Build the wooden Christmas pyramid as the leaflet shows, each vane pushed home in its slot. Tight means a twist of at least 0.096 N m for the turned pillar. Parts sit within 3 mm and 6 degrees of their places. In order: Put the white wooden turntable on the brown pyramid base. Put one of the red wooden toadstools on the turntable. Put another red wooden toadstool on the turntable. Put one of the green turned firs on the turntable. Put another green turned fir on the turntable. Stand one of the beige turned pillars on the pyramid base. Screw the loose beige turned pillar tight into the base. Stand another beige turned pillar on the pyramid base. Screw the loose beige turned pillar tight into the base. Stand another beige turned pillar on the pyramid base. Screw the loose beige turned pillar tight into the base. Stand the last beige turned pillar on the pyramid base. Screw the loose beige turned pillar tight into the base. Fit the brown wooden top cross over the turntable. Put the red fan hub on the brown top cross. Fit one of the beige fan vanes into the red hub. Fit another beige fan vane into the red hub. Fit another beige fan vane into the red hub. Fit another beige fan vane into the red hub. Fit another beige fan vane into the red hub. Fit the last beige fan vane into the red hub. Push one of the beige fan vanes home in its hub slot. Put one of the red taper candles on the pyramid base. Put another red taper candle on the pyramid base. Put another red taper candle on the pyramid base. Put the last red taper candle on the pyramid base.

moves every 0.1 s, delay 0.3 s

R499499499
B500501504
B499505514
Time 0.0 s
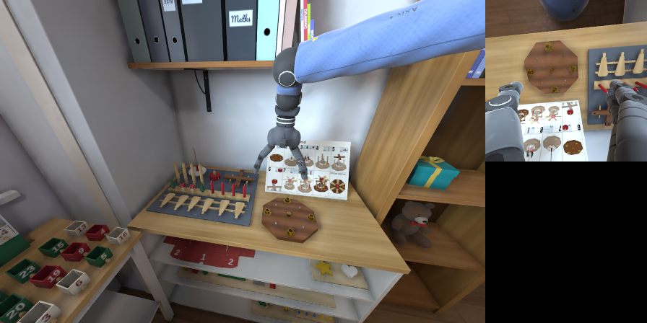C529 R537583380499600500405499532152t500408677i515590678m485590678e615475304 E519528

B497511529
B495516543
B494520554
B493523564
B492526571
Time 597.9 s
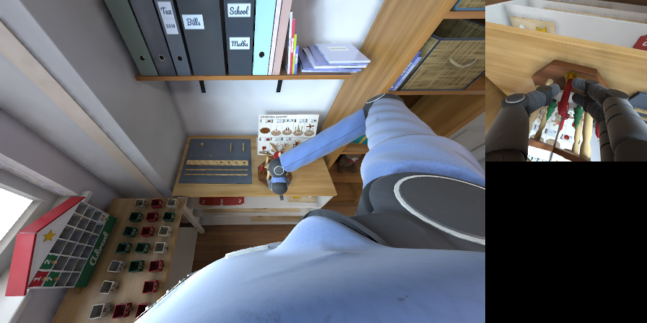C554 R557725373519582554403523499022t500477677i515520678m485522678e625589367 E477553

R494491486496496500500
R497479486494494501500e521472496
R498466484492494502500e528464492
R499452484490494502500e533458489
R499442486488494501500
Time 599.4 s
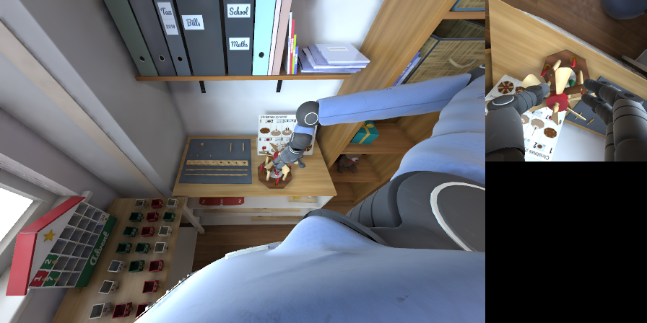C554 R559674375500597524408509462060t500458677i515540678m485540678e659555344 E477553

R502490510499500503500
R500493505
R500497501500500501500
hold
hold
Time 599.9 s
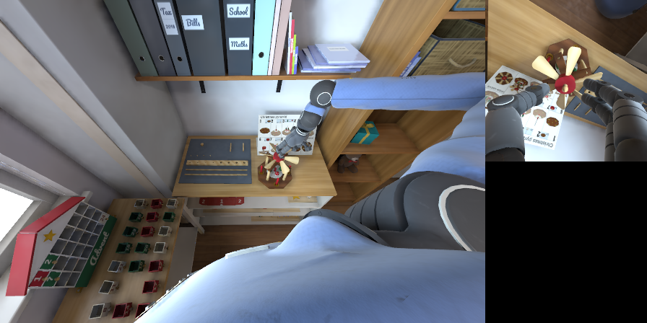C554 R562665387492598519409500459060t500458677i515540678m485540678e666552335 E477553

R499498498
hold
hold
hold
hold
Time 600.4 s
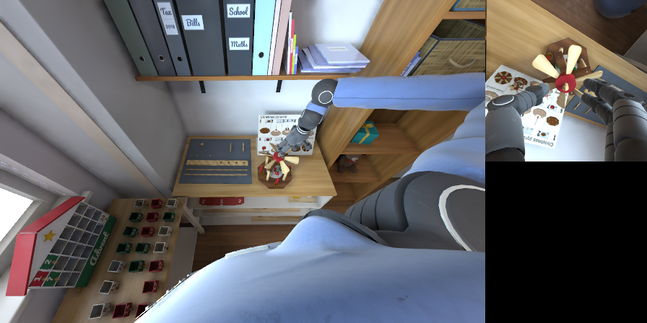C554 R562664387491598519409499459060t500458677i515540678m485540678e666552334 E477553

hold
R500499499
hold
hold
hold
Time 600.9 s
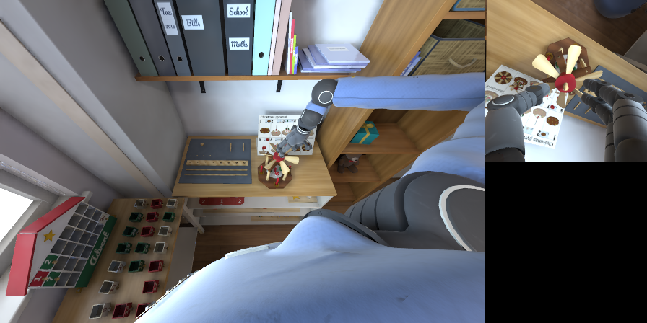C554 R562664387491598519409499459060t500458677i515540678m485540678e666552334 E477553

done
